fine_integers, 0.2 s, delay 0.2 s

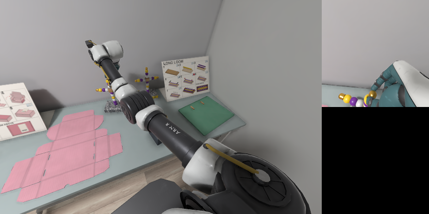R 787 -152 284, 20 41 -89, 87 -49 -3, 5, tips 16 31 124, 16 59 126, 6 44 67, -10 42 60, -22 40 55. Base. Head -35 41. Camera 94 -51 628, 56 -43 -70, -58 -81 4
78669,-15154,28375,-24426,-14233,-5668,509,1552,3135,12426,1572,5881,12565,635,4406,6749,-964,4152,5988,-2158,4038,5457,0,0,0,-6195,7213

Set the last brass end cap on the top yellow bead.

78950,-14676,27490,-24379,-14171,-5613,0,1590,3572,12341,1617,5333,12441,635,4407,6848,-964,4151,6087,-2127,4041,5459,-1,-6,-1,-6211,7217
